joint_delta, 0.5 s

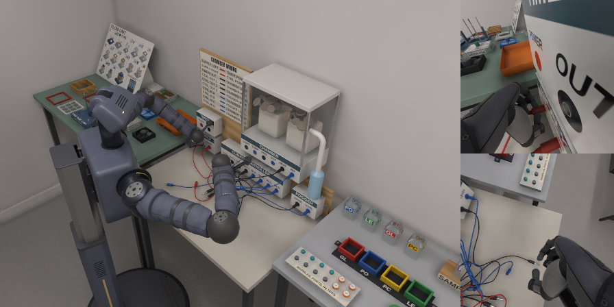R joints 112 63 -105 132 -87 83 -16, 414 -201 1030, 18 60 -78, 0 -79 -61, 9, tips 18 30 106, 18 64 108, 7 43 74, -10 40 66, -22 39 60. L joints 87 46 -124 90 -131 83 -4, 571 414 831, 45 13 -88, 28 -96 0, 3, tips 17 -34 105, 18 -59 108, 6 -45 63, -10 -43 56, -22 -42 51. Torso joints 702. Base. Camera -142 -1209 2133, 39 69 -61, 88 -48 1

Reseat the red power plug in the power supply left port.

R500500500500500500499501t500501500i500500500m500500500r500500500l501501500 L529523511600517579548505t500504500i499495499m500501504r500501502l501500500 B500500500
